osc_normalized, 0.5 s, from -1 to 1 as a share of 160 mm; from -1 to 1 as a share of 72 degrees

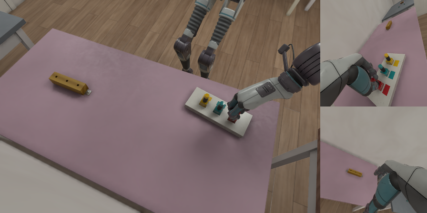R 624 -309 410, 0 0 -100, 100 0 0, 119, tips 21 -14 152, 30 130 154, 6 130 155. L 630 439 78, 3 0 -100, -83 56 -2, 5, tips 24 -46 152, 34 -73 154, 8 -70 153. Camera 1023 396 648, -37 -29 -88, -60 80 -1

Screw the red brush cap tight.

[0.000, 0.000, 0.000, 0.000, 0.000, 0.000, -1.00, 0.000, 0.000, 0.000, 0.000, 0.000, 0.000, 0.000, 0.000, 0.000, 0.005, 0.005, -0.004, 0.001, 0.001, -0.269, 1.00, -0.013, -0.003, 0.000, 0.000, 0.000, 0.000, 0.003, -0.009, 0.002]
